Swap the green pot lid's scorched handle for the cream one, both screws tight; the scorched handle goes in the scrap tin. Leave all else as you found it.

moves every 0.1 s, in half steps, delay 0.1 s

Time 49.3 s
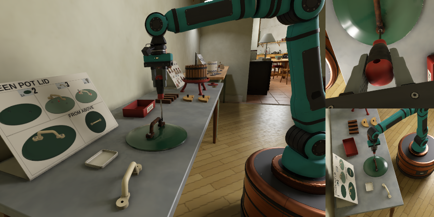C516 R497531435500600500404500526032

R506506501500386500500
R506506502500378500500
R506506501500376500500
R504506501501374498500
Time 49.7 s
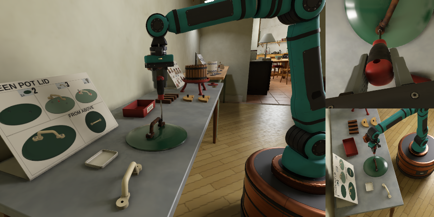C516 R498531435500600500407500464032

R505506503501374498500
R504506504500376500500
R503506505500376500500
R502506504499376498500
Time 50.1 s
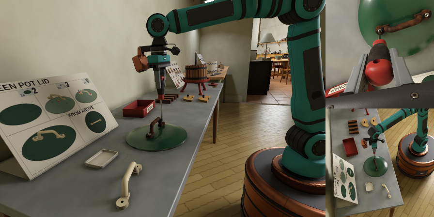C516 R498531435499600500472500404031

R501506504502376498500
R502506504500376500500
R501506504500376500500
R500506504501376498500
